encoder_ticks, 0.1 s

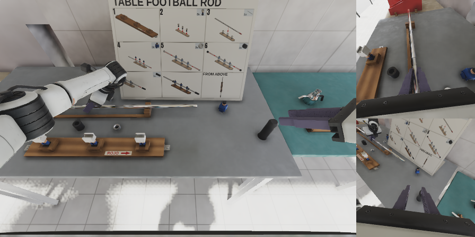R joints -14 52 29 127 -102 76 -18, 434 -332 986, 58 40 -71, 57 -82 0, 38. L joints 71 16 -89 37 -139 92 117, 608 402 835, -1 70 -71, 100 0 -1, 15. Torso joints 388. Base. Head 0 52. Camera 146 1 1350, 62 0 -79, 0 -100 0
1890,2634,2380,3495,886,2918,1849,38,2852,2232,1040,2467,470,3099,3382,15,388,0,0,2048,2048,2639

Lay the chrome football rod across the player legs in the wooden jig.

1888,2633,2382,3495,886,2918,1847,38,2870,2272,1042,2545,469,3136,3392,0,389,0,0,2048,2047,2638
